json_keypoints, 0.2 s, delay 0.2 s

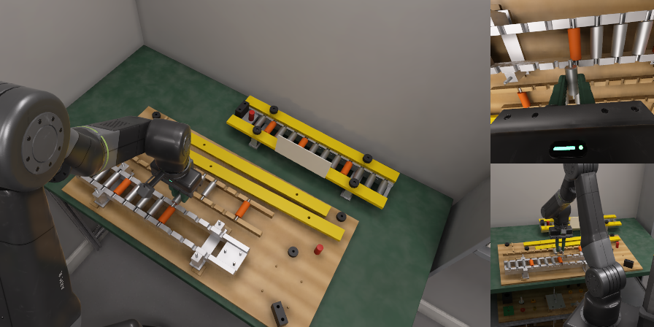R 410 -277 94, 0 -1 -100, 74 67 0, 18. Base. Camera -32 -258 905, 51 -21 -84, -28 -96 6
{"arm": {"points": [410.1, -275.7, 213.9, 396.2, -289.3, 94.0, 424.5, -263.8, 93.9]}, "base": [0.0, 0.0, 0.000]}

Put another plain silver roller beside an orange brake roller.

{"arm": {"points": [359.3, -257.8, 207.8, 351.4, -265.2, 87.9, 366.4, -251.7, 87.8]}, "base": [-0.1, 0.0, 0.000]}
